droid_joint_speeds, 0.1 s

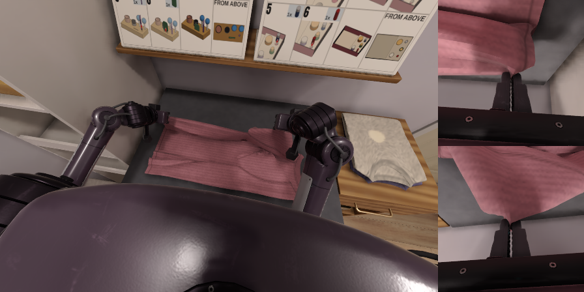R joints 1 -8 -1 130 -45 -100 -139, 478 -153 204, 54 0 -84, 0 100 0, 3. L joints -11 40 10 114 -51 -46 -112, 510 343 104, 64 0 -77, 1 100 0, 2. Torso joints 768. Base. Head 11 62. Camera 117 15 660, 46 9 -88, 20 -98 0

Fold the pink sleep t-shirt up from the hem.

[0.30, 0.05, 0.02, -0.33, 0.03, 0.05, 0.01, 1.00, 0.21, 0.00, -0.14, -0.17, 0.01, -0.01, -0.03, 0.99, 0.000, 0.000, 0.000, 0.00, 0.00, 0.00]
